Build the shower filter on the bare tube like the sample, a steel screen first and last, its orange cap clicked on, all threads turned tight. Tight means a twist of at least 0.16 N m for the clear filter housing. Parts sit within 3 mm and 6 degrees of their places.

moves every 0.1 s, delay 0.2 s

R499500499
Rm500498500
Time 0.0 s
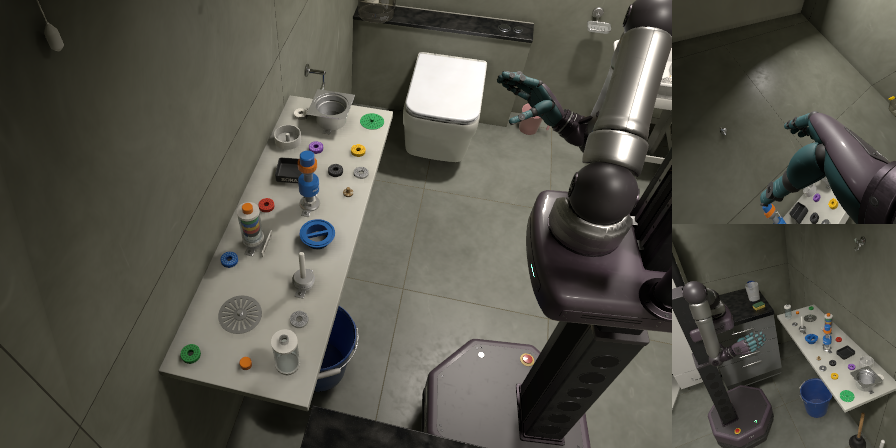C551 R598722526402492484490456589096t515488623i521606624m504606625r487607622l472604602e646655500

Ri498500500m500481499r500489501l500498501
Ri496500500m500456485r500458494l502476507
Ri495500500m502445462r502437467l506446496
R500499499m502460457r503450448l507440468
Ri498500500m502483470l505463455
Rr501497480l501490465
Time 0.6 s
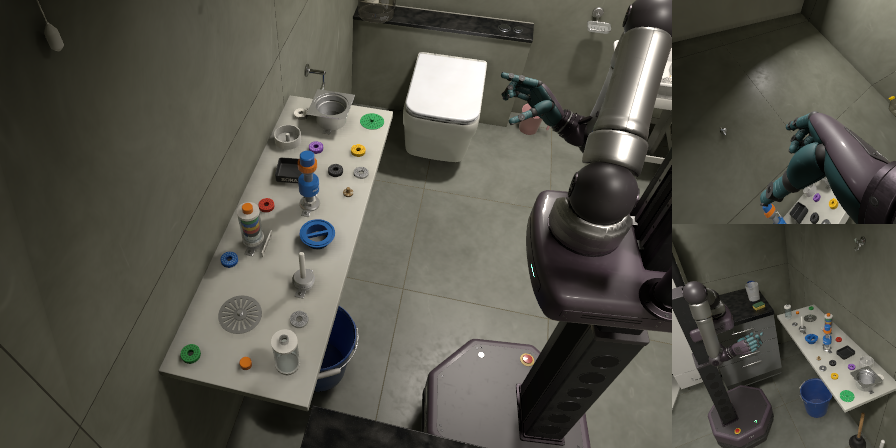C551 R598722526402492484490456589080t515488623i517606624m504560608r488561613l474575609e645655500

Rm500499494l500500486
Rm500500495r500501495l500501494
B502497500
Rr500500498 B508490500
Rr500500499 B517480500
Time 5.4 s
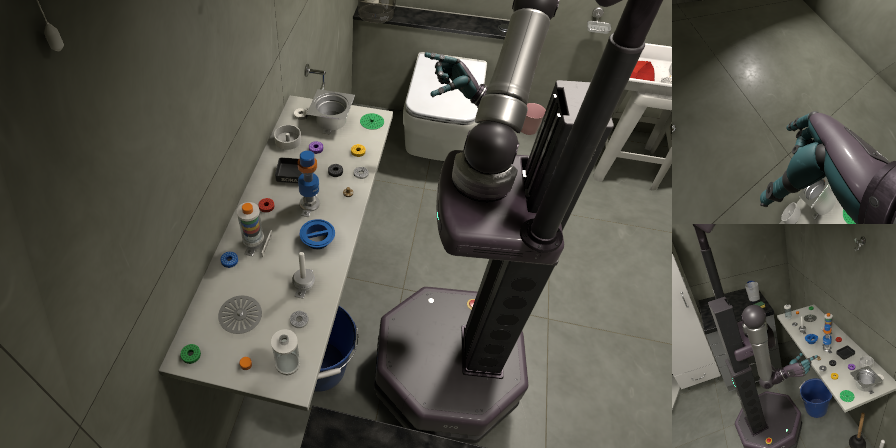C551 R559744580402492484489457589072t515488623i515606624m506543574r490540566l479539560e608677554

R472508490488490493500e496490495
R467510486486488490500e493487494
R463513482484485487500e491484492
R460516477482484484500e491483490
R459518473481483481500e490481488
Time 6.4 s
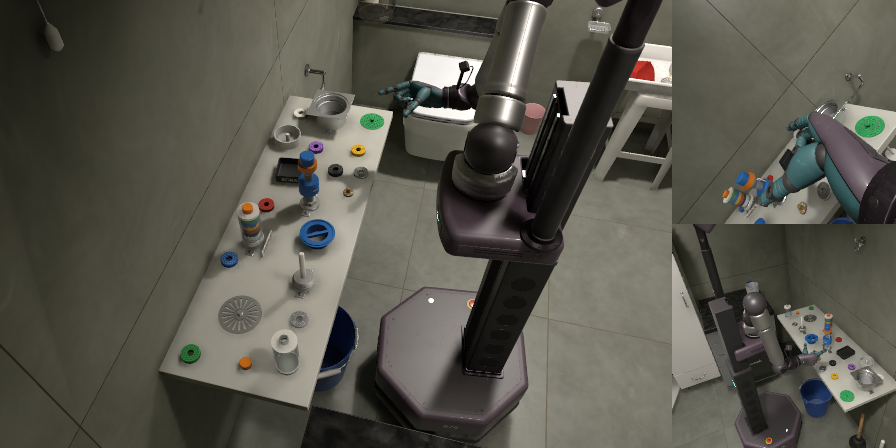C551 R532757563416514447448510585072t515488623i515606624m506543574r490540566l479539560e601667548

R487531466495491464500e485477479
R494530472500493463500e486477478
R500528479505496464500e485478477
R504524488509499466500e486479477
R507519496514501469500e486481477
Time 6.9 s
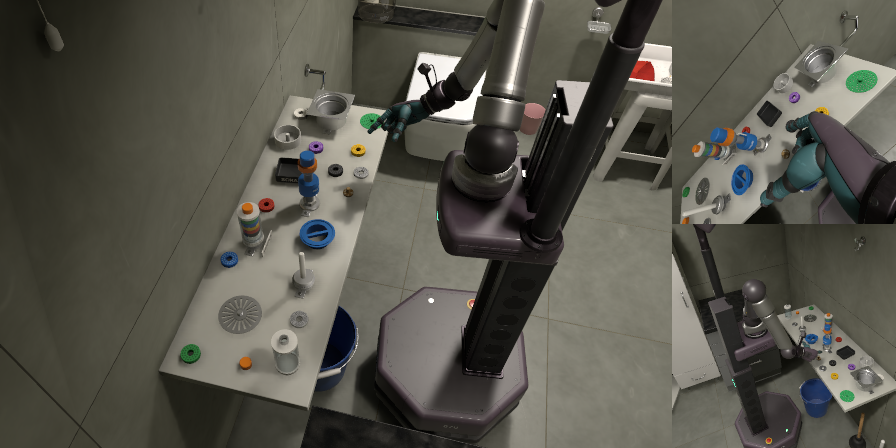C551 R526772548440544433451546574072t515488623i515606624m506543574r490540566l479539560e596657541

R509512504518503472500e487482477
R508505511521504476500e488483477
R506499516523504480500
R503493519524504484500e490487479
R501488519524504488500e491488480
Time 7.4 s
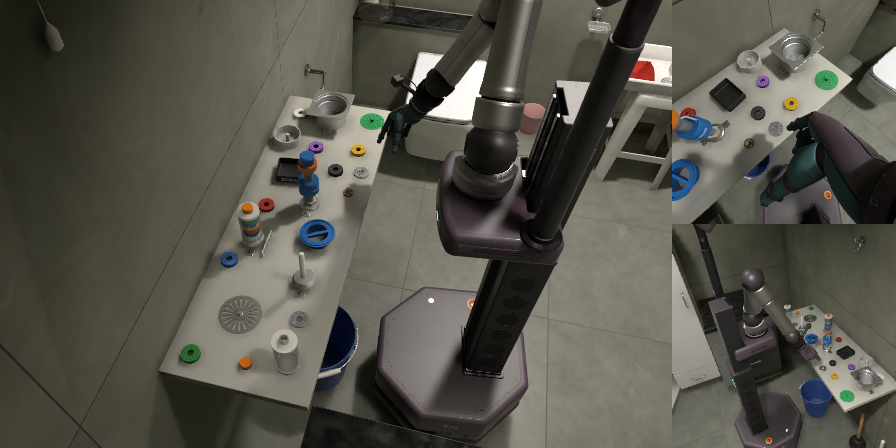C551 R530779548464579450473543586072t515488623i515606624m506543574r490540566l479539560e590649531

R498483519523504492500e493490482
R496481517521504496500e494491484
R494481515519503498500
R495483512516502499500
R495486509512501500500
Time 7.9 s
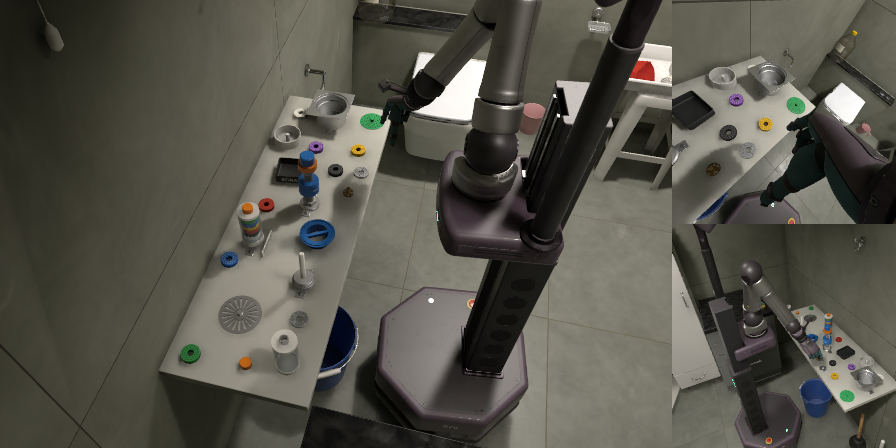C551 R530774558475595481484515597072t515488623i515606624m506543574r490540566l479539560e587644522

R497490505508501500500
R498494503
R499497501502500500500
hold
hold
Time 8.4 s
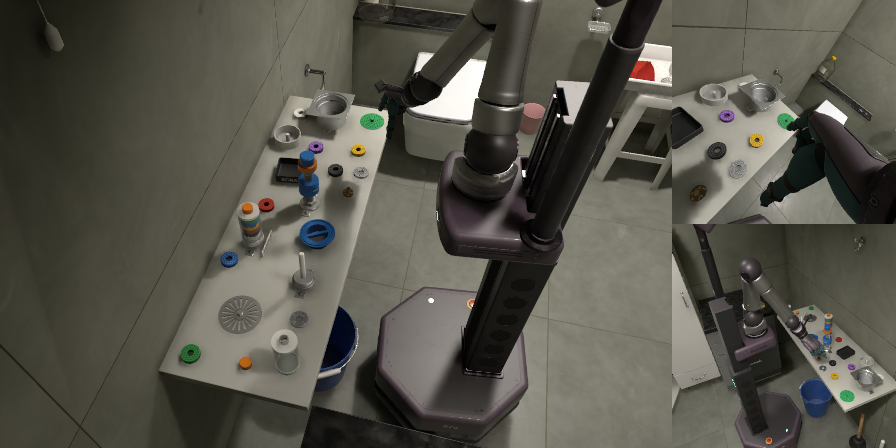C551 R528769561475597495485501599072t515488623i515606624m506543574r490540566l479539560e586642519

hold
R497503503500501500500t500510502i500490502
R492507506501503499500t500512501i500489501
R484518511501507498500t500513501i500487500
R478529512500512498500t500509497i500488492
R476540508500516500500t500510491i500487485
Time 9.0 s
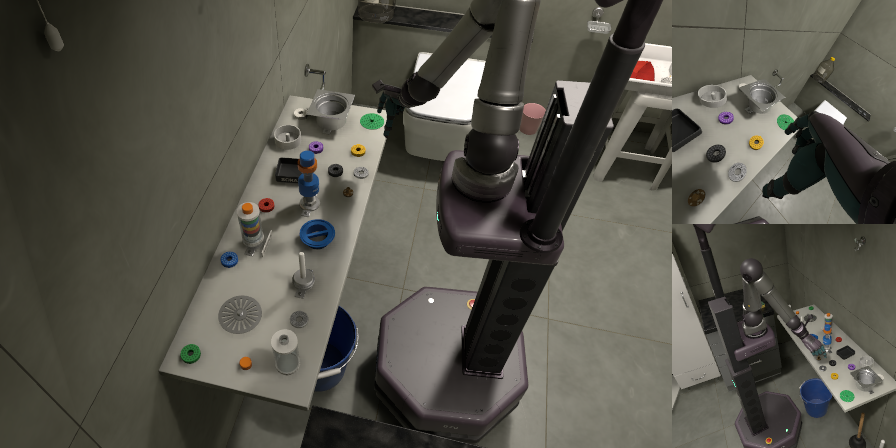C551 R527770563475597497487500599056t515498625i515595625m506543574r490540566l479539560e585643521

R478548501500519502500t500510486i500496492
R485550490501520506500t500502494i500498493
R491548483501519508500t500503493
R498542478502516510500t500503499i500496497e477559547
R502535478502513510500t500502496i500500499e482556538
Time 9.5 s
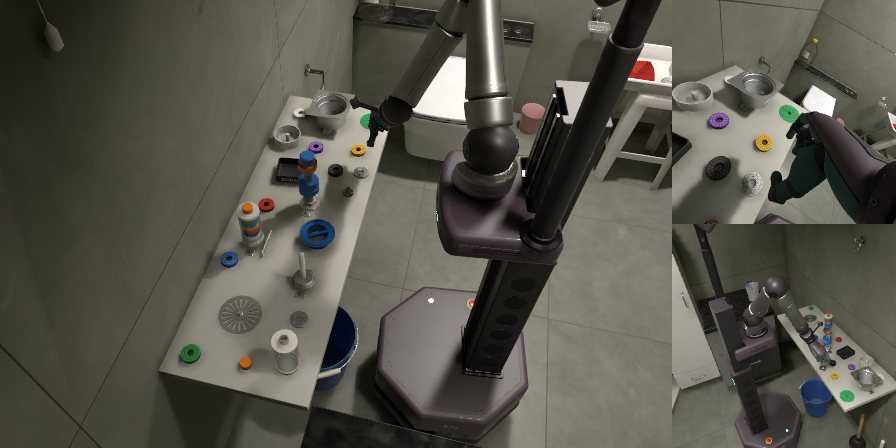C551 R518789564473596503512500599036t515511614i515581612m506543574r490540566l479539560e571659544

R505528480503510510500
R504522483502507508500
R502517488502504505500
R500512493501502503500
R499508497
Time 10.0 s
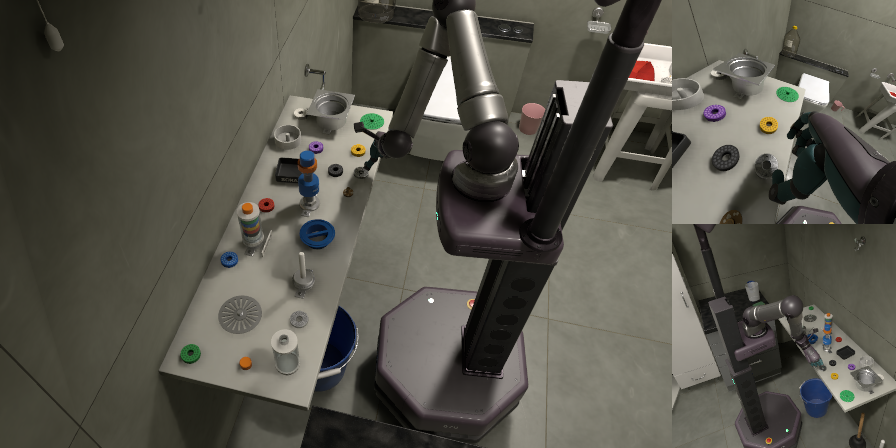C551 R518802556461591511528500596033t516513609i515581610m506543574r490540566l479539560e563682560

R500505499
R500502500
hold
hold
hold
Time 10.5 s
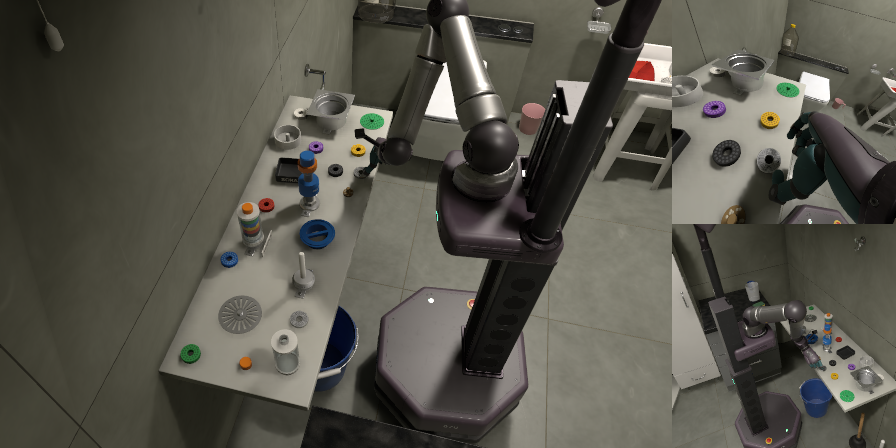C551 R518805555460591512529500596034t516513609i515581610m506543574r490540566l479539560e560688562

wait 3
R501499499
hold
hold
R499504499
R497509499
R494518500
R491523501
R490524502e490527507
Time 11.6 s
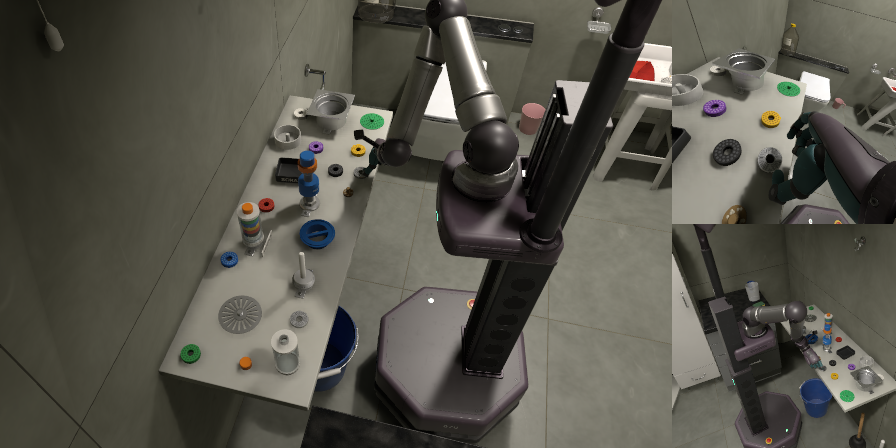C551 R517806555460591512529500596034t516513609i515581610m506543574r490540566l479539560e560689563

R491521502
R494515501
R496510500
R498505500
R499503500
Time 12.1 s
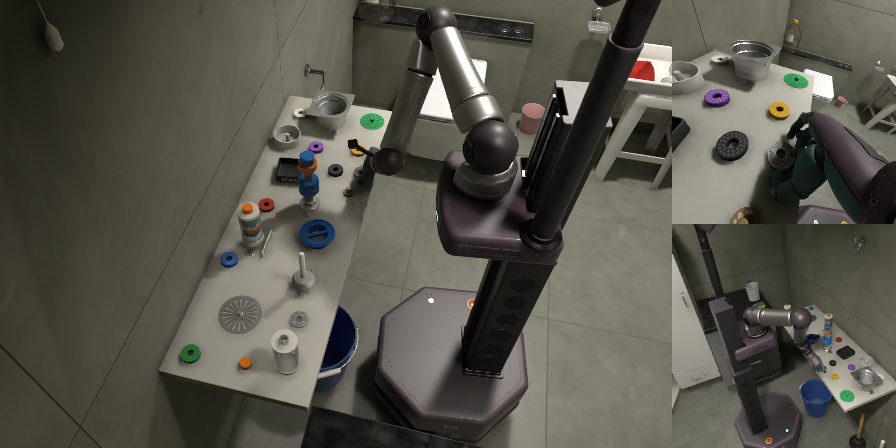C551 R513815556460591512529500596034t516513609i515581610m506543574r490540566l479539560e555699565

hold
hold
hold
Rt501505497i501495497
hold
Rt501505498i501495498
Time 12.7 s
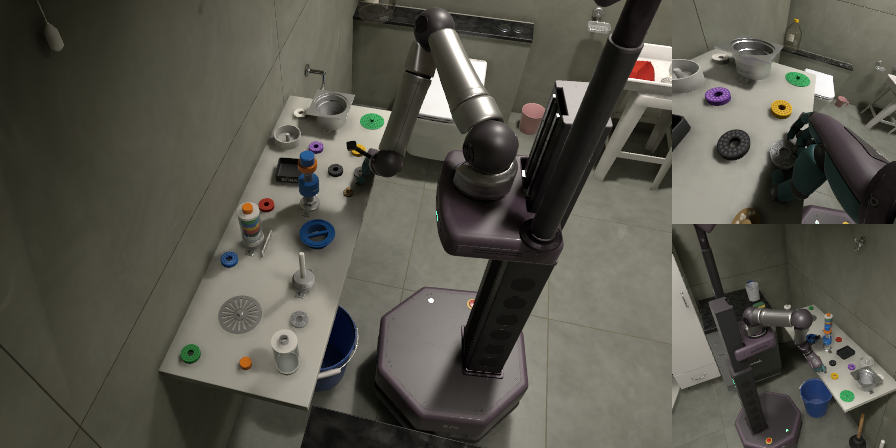C551 R512817556460591512529500596033t516513609i516580610m506543574r490540566l479539560e555700565

Rt500505499i500495500
Ri500495500
Rt500501500i499500500
R501500499t500501499i500498499m500500499r500500499l500500499
Rt500503499i500496499m500500497r500500497l501500497
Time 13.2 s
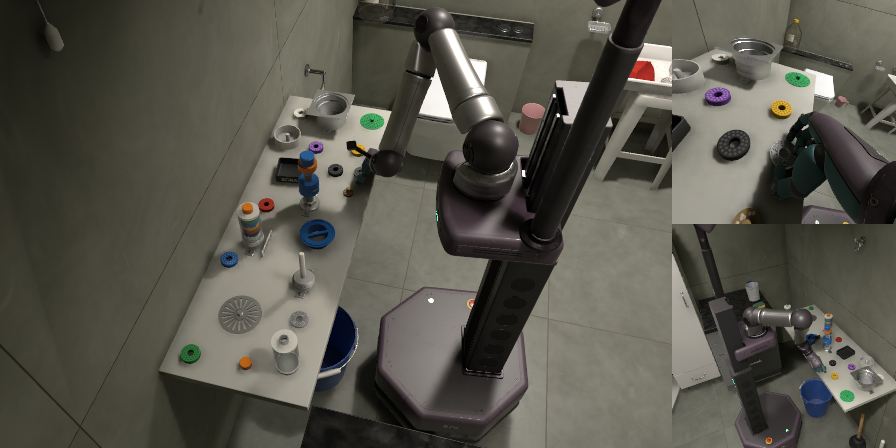C551 R513817556460591512529500596024t516519607i516574608m506543574r490540566l479539560e555700565

R501499499
R502493498i501495499m500500497r500500497l501500497
R501485496m500500497r500500497
R496475490500499500500t501504499m500500497r500500497l500500498
R488469481500498500500m500500497r500500497l500500498
R478471467500497500500e482484488
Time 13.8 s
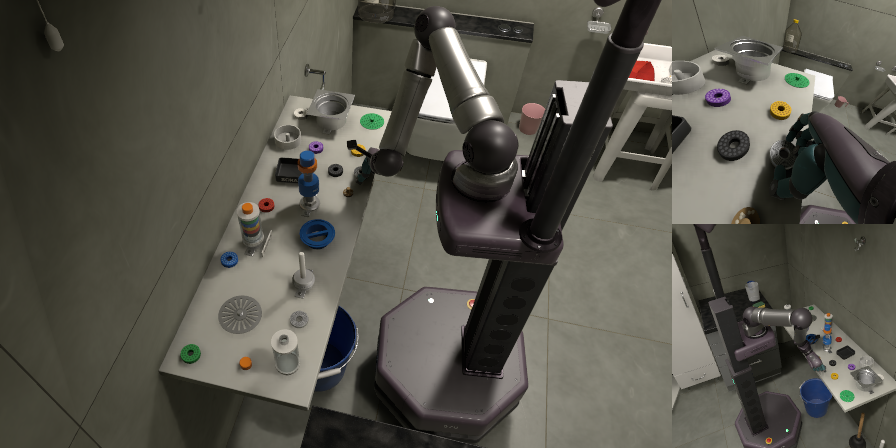C551 R513815556460591512529500596024t516519607i517574608m506543570r490540562l479539556e555698565

R470477455500496500500t500504499m500500497r500501498l500501498
R467484447500495500500
R468488443500494500500
R471489441500493500500m500501499r499501499l500501499e455511480
R474488440500491501500e457511478
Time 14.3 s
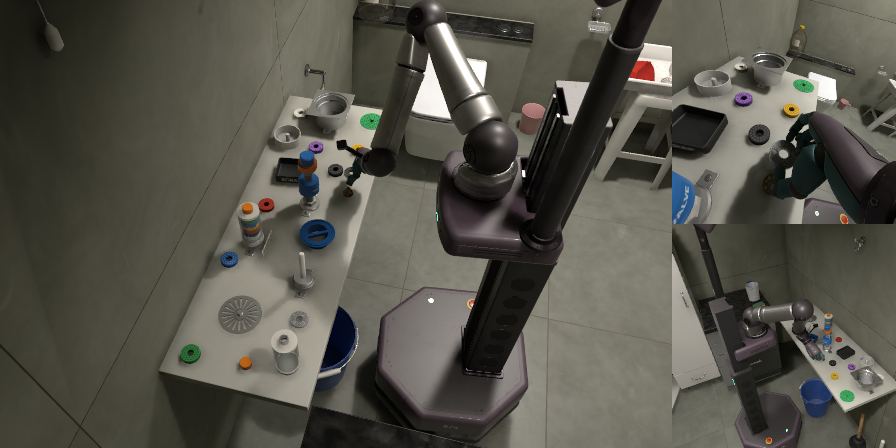C551 R504804542459591510525500597024t516519607i517574608m506543566r490540559l479540553e546692559

R476486440500490501500e460509477
R477485440500488500500e461504473
R478483441500487500500e465500471
R478481441500485500500e468497469
R479478442500483500500e474493471
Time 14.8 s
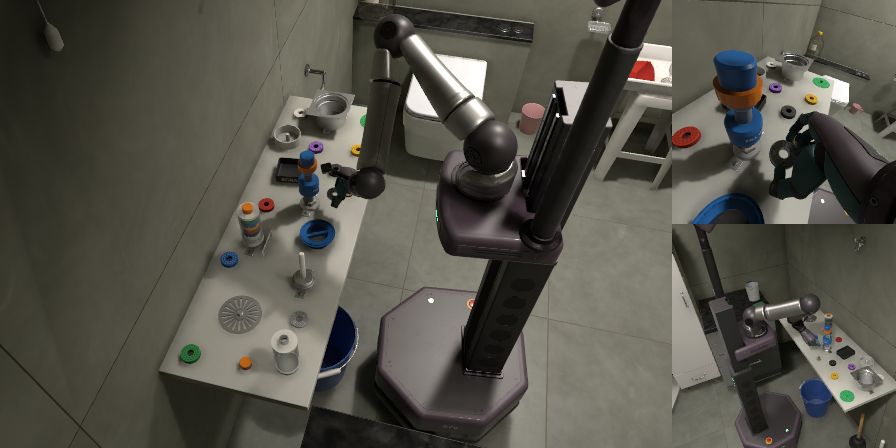C551 R492799517458591505512500599025t516519607i517574608m506544565r490541558l478541552e528696550

R479475443500481500500e478490472
R480474444500480500500e482487473
R481473444499479501500e486485475
R483473445499478501500e490484476
R484472446499477500500e493484478
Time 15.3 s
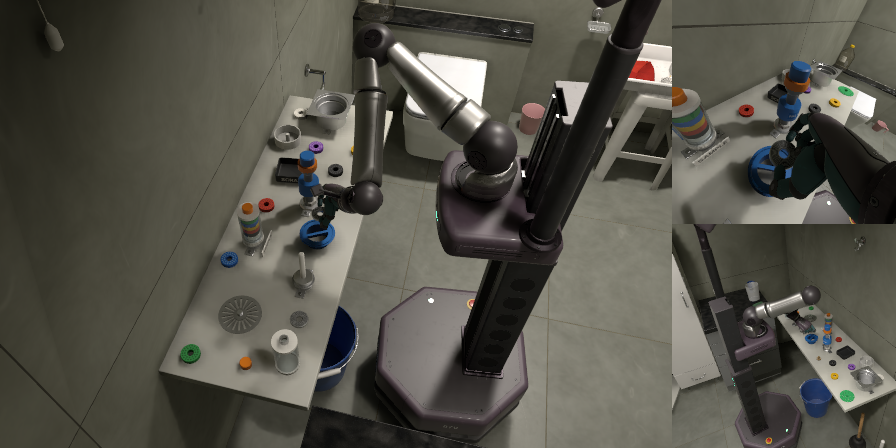C551 R483790491459591495487499599025t516519607i517574608m506544565r490541558l478541552e516693537

R486475448500478500500e493487480
R487480451500479500500
R489488457500482501500
R492496465499486501500
R495502476499490500500
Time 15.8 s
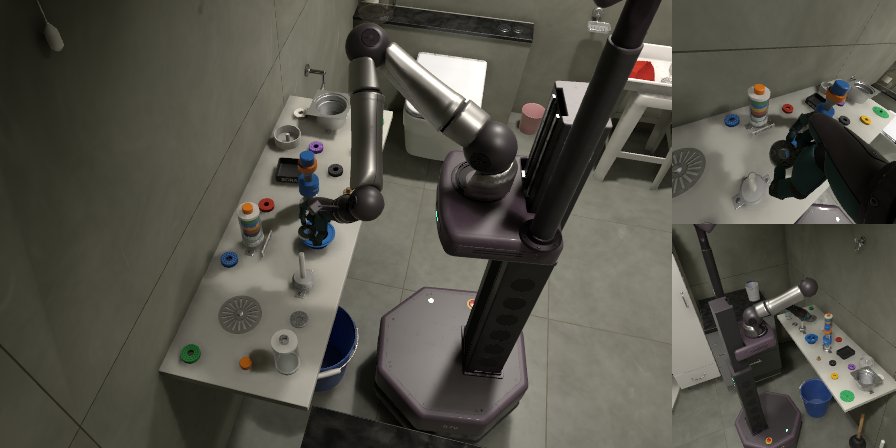C551 R476779468462591482456500590025t516519607i517574608m506544565r490541558l478541552e512687527

R497507485499494500500
R499506493500496500500
R500505497
hold
hold
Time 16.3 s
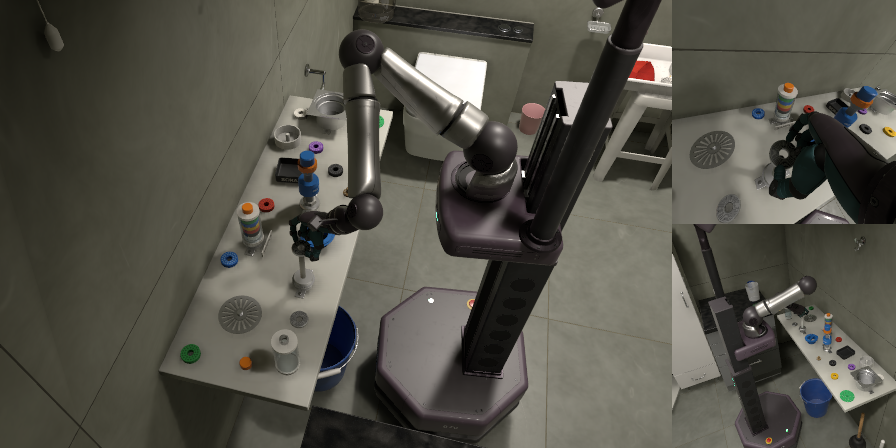C551 R473780456465591476443500582025t516519607i517574608m506544565r490541558l478541552e509688522

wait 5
R502499501
hold
hold
hold
R501504501
R501508502
R501513502
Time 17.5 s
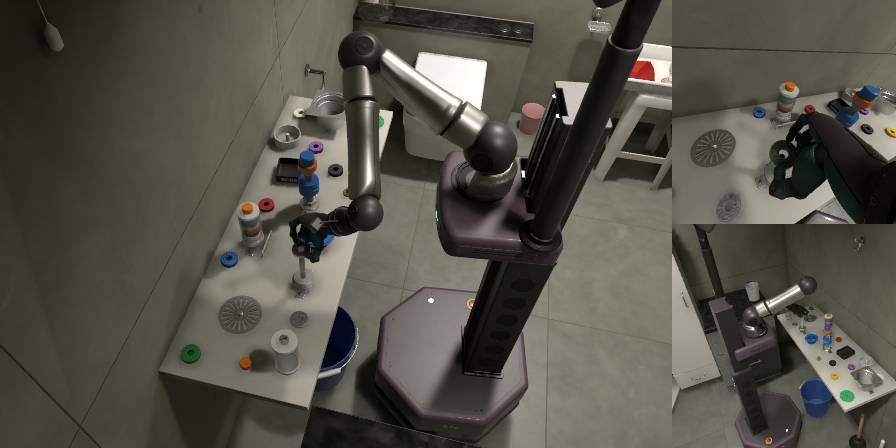C551 R474780456465591476443500582025t516519607i517574608m506544565r490541558l478541552e509688522

R501516501e493515499
R501522500
R501527500
R501533501
R501537501t501502500i500497499r500501500
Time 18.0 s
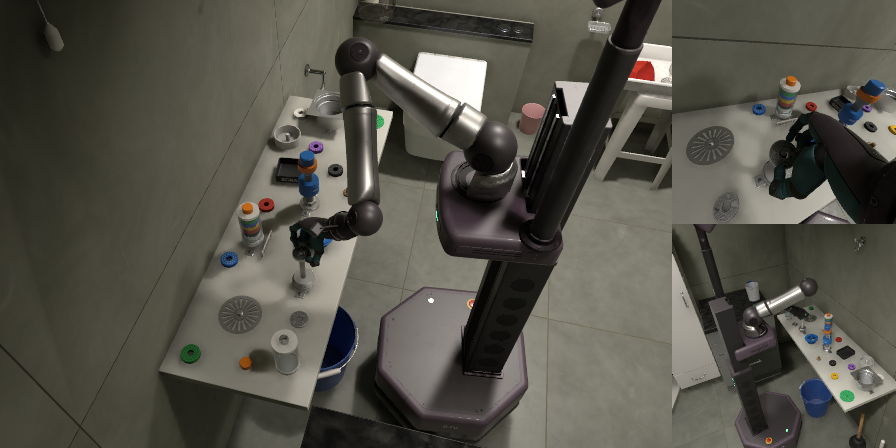C551 R473785457465591476443500582025t516519607i517574608m506544565r490541558l478541552e506693521

R501538500i500498499m500500502r500501501l501500501e488531494
R501537500r500500502l501499502
R501530501t500502499m500500502
R501521501m500500502
R501512501
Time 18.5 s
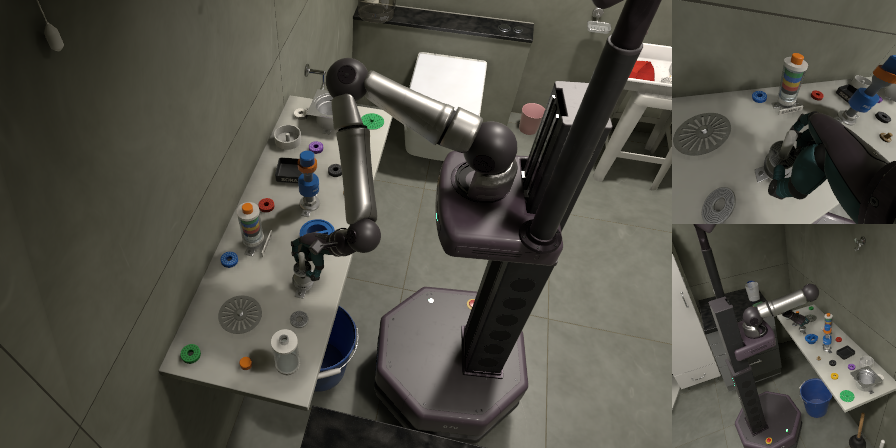C551 R473800457466591476443500582025t517519607i516573608m506544566r490542558l479541553e501704518

R501506500
hold
hold
R501500501
hold
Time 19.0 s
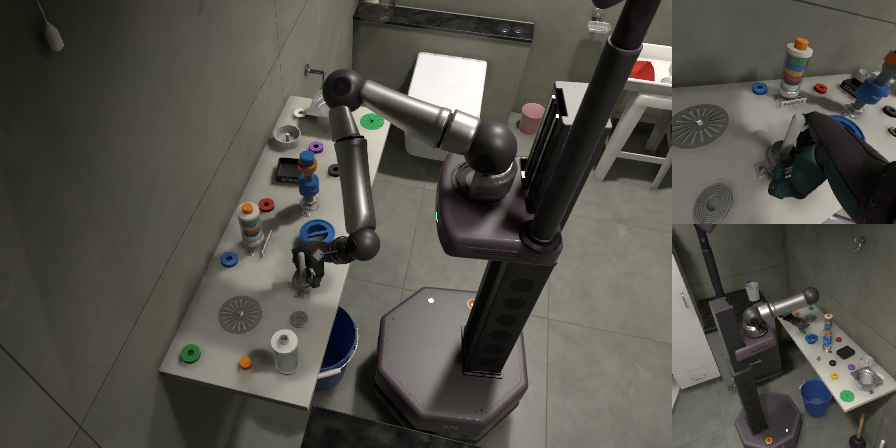C551 R473808457465591476443500582025t517519607i516574608m506544568r490541560l479540554e500709516

hold
Rt500501500i500498500
Rt500501500i500499500
Rt498498501i500502500
Rt499495502i499505500
Rt499495503i499507503m500500502r500500502l500500501
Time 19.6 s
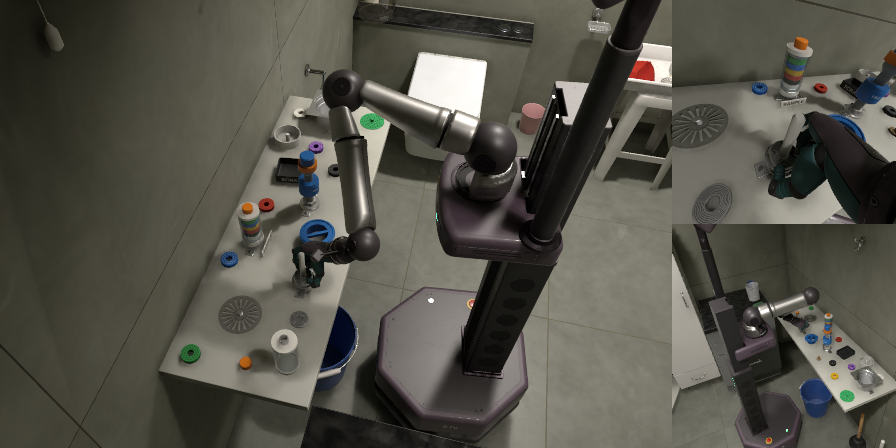C551 R473808457465591476443500582025t517519607i516574608m506544568r490541560l479540554e500709516

Rm500499504r500499503l500499502
Rt499498501m500499504r500499505l500498503
Rm500500504r500499503l501499503
R503496502r500500502
R507490504500501500500r500500502l500500502
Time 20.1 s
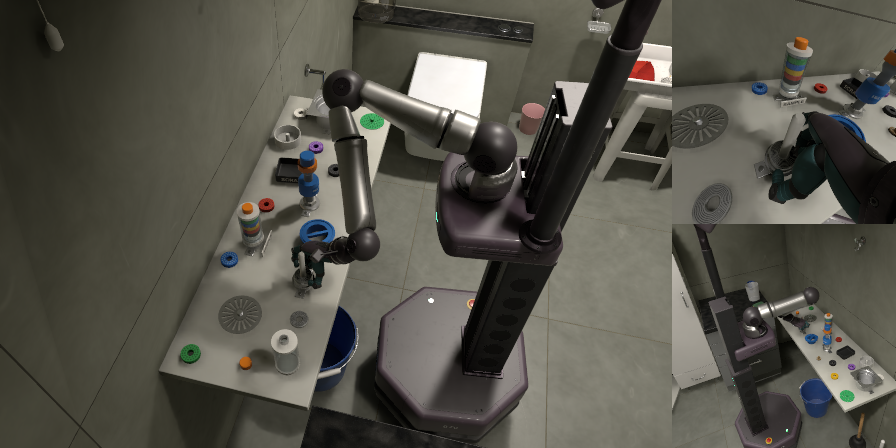C551 R473808457465591476443500582033t515514610i515581611m506543572r490540564l478539557e500709516

R514485513501502499500
R522483525502505496500l500500501
R527484540504508493500e517480526
R527487552505511491500e522479532
R524491560506513489500e526479535
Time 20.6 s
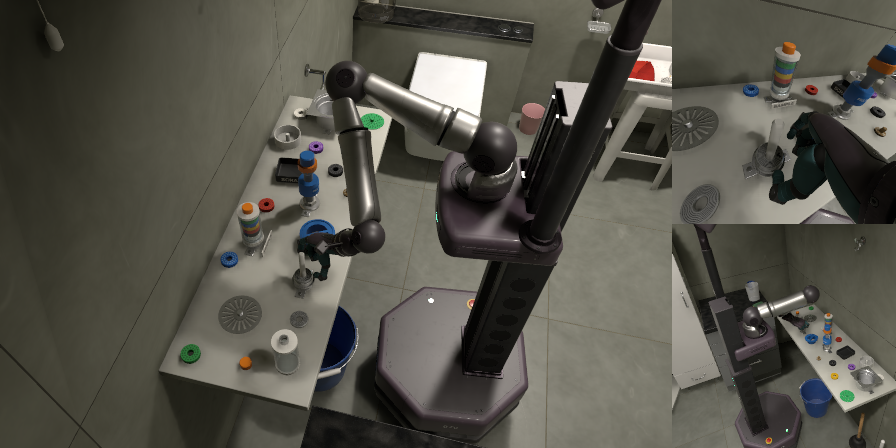C551 R478804462467592478446500584034t515513610i515581611m506544574r490540566l478539559e502705519

R522494563506514488500e529478535
R521495563505514488500e533478535
R522494563505513489500e536477534
R521494564504511490500e540476533
R520494565503510492500e544475531
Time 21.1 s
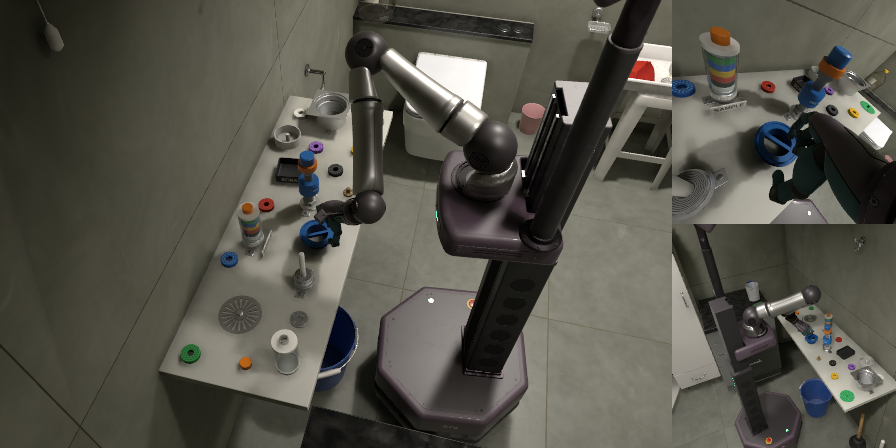C551 R487801485478597490461500592034t515513610i515581611m506544574r490540566l479539559e513696534

R515495566502508493500e547475529
R509495566502505494500e548475525
R502495567502502495500e547477520
R495495567502500496500e543480516
R490496567501499496500e538484512
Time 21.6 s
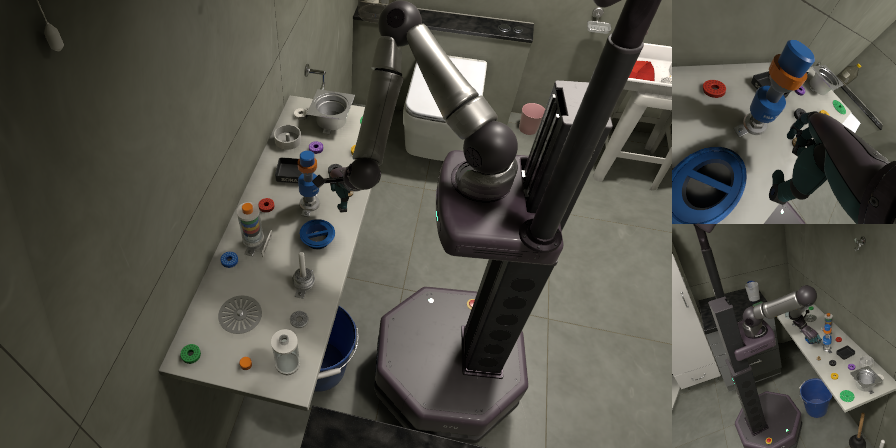C551 R495798516490599497474500597034t515513610i515581611m506544574r490540566l479539559e531685547

R486495566501498497500e532487509
R483495566501498497500e526491507
R483495565501498497500e520495506
R482495565502498497500e515499506
R482495565502497497500e511502505
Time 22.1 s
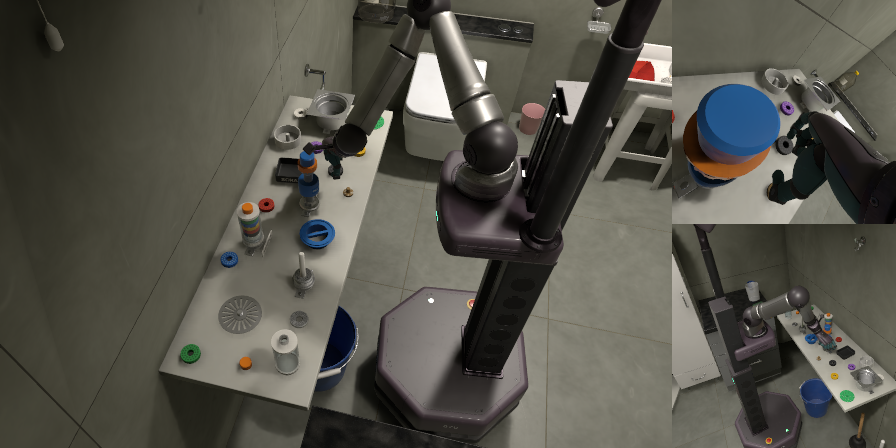C551 R489797545496600498472501596034t515513610i515581611m506544574r490540566l479539559e547678553

R481495565502497497500e508505506
R481496565501497497500e504508506
R480496564501497497500e501511507
R480496564501497497500e498515508
R480495564502497497500e496519509
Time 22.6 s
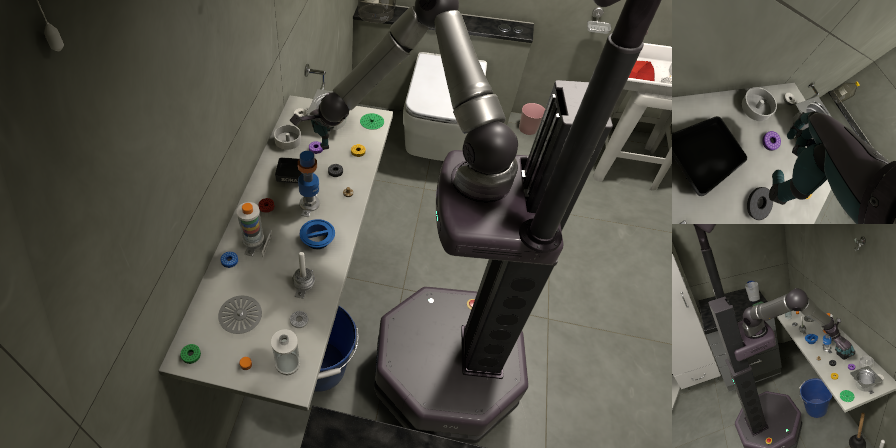C551 R481795573501600500469501595034t515513610i515581611m506544574r490540566l479539559e552679555

R480495564502497497500e494523510
R480497564502497497500e491527510
R480499563502497497500e489532510
R481503561502497497500
R482508555502497497500
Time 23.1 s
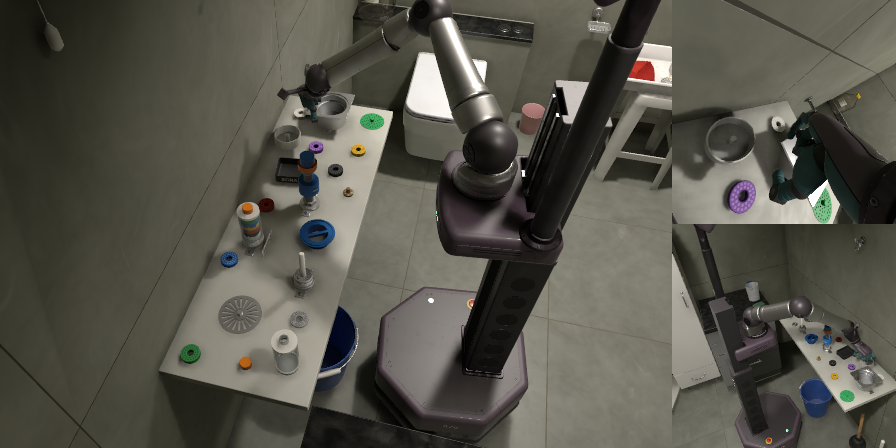C551 R472794601506600501464501593034t515513610i515581611m506544574r490540566l479539559e551687559

R484514545502497497500
R487519532503498497500
R490521518503499497500
R494518509
R497513503
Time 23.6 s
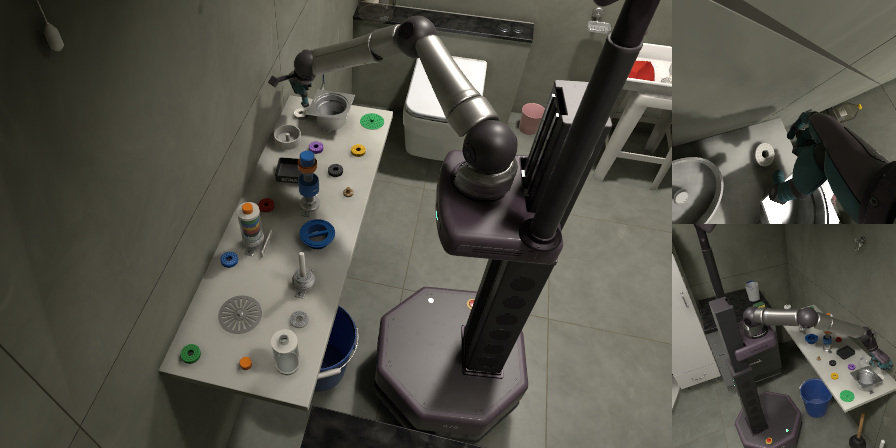C551 R465798621511599504461501592034t515513610i515581611m506544574r490540566l479539559e544704562

R500508501
R501504499
hold
hold
hold
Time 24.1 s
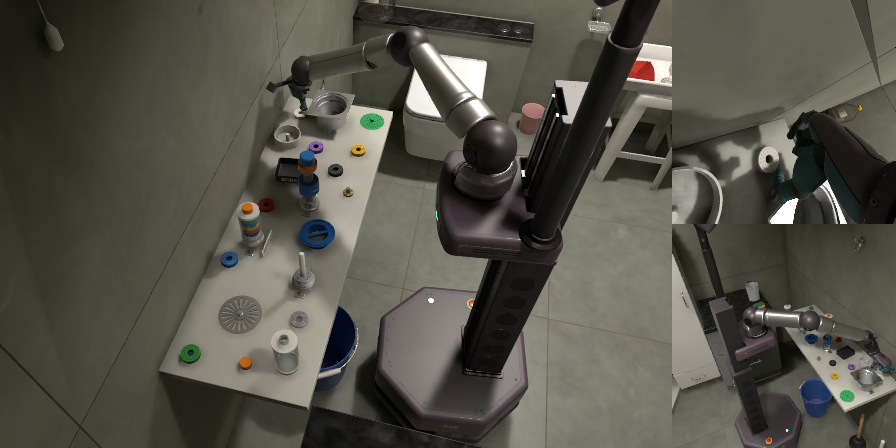C551 R463804624512599505461500592034t515513610i515581611m506544574r490540566l479539559e540710562

R500499499
R500499499500500499500
hold
hold
hold
hold
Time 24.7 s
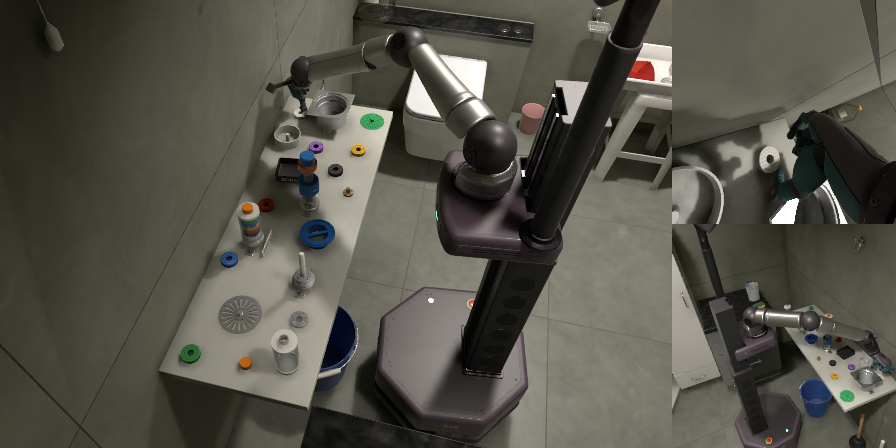C551 R463805624513599505461500592034t515513610i515581611m506544574r490540566l479539559e540711561

hold
R501498498
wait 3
R502506499
R503514499
R505524499
R505528499
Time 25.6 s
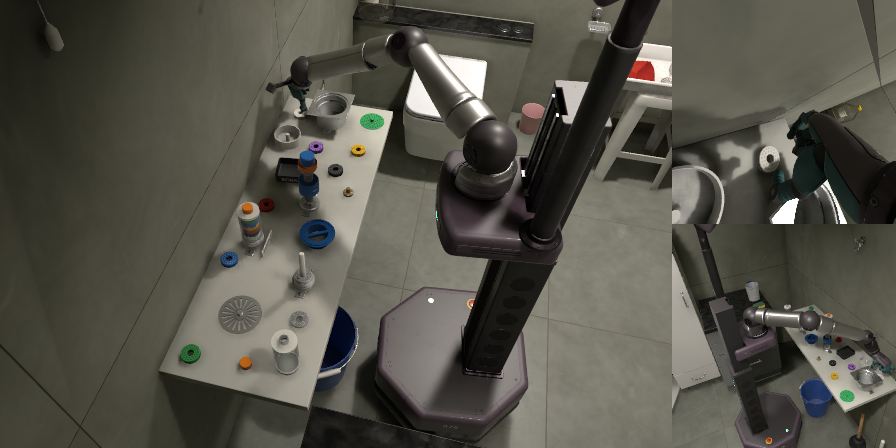C551 R463805624513599505461500592034t515513610i515581611m506544574r490540566l479539559e540711561

R505526500
R504520499
R503511499
R502505499
R501501500
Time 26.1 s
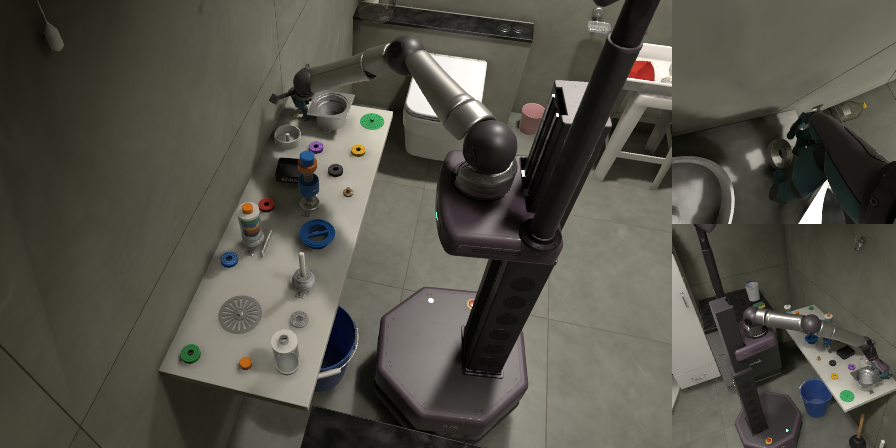C551 R465815624513599505461500592034t515513610i515581611m506544574r490540566l479539559e539717562

hold
hold
hold
Rt501504497i501495497
hold
R501499499t501504497
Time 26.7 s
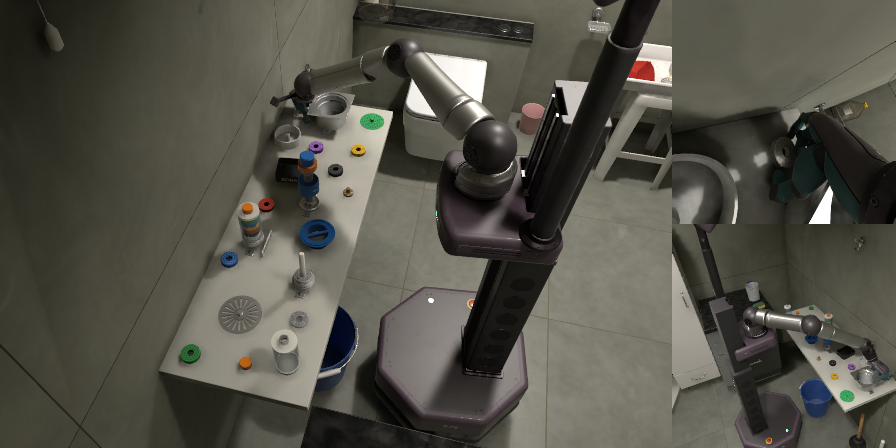C551 R465817624513599505461500592034t515513610i515581611m506544574r490540566l479539559e539718562

Rt501503499i501495500
Rt501505500i501495500
Rt500501500i500499500
Rt500503499i500498499m500500499r500500499l500501499
Rt500504498i500497498m500500497r500500497l501500497
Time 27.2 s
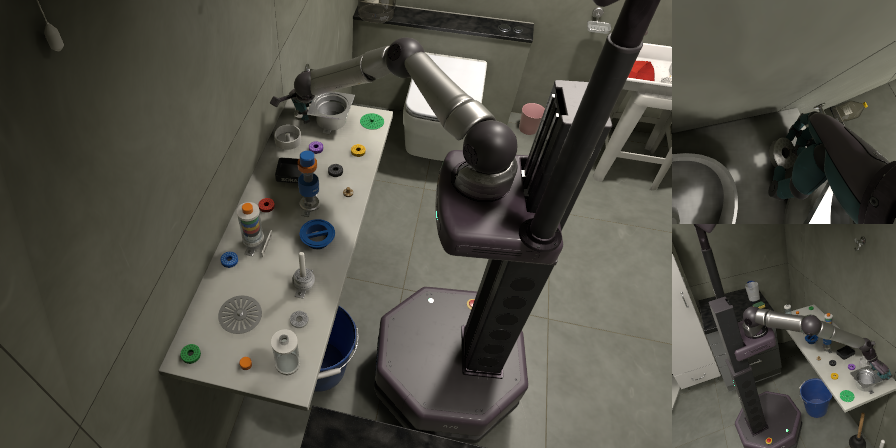C551 R465817624513599505461500592026t516518607i517574608m506544574r490540566l479539559e539718562

R501498499i500495498l501501497
R500492497500499501500t500504499m500500497r500500497
R498484494m500500497r500500497l500500498
R494476483500497500500m500500497l500500498
R491472471500496500500m500500497r500500497l500501498
